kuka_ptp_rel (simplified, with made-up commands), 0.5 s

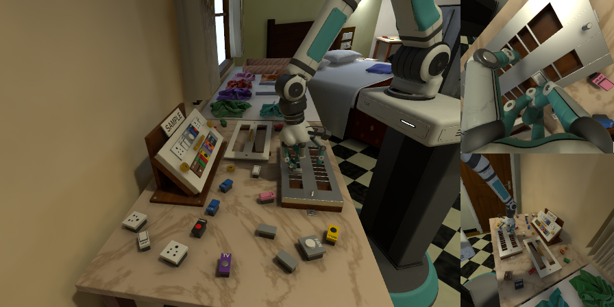R joints -7 28 119 8 43 21, 462 73 861, -18 7 -98, 92 -34 -20, 49, tips 0 -58 146, -20 7 91, 8 17 148, -8 18 148, 14 4 117. Torso joints 668. Base. Camera 779 684 1294, -13 -85 -51, -98 17 -5

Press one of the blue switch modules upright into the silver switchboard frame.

PTP_REL {A1 -0.01, A2 0.30, A3 -0.83, A4 -0.40, A5 0.38, A6 -0.64}
GRIP(42.4)
SET_thumb({thumb_x 0.0, thumb_y -2.3, thumb_z 0.0})
